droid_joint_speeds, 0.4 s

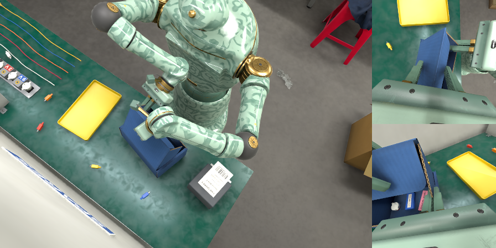R joints 143 2 -108 126 -153 118 94, 504 -15 120, 82 -16 -56, -19 -98 1, 2. L joints 114 28 -67 90 -110 115 -72, 555 55 180, -7 -42 -91, -98 20 -2, 54. Torso joints 137. Base. Camera 808 322 1078, -36 -17 -92, -60 79 9

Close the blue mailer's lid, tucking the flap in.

[0.00, 0.01, 0.01, 0.01, 0.00, 0.00, 0.00, 0.97, 0.00, -0.01, 0.00, 0.00, 0.00, 0.00, 0.02, 0.60, 0.000, 0.000, 0.000, 0.000]
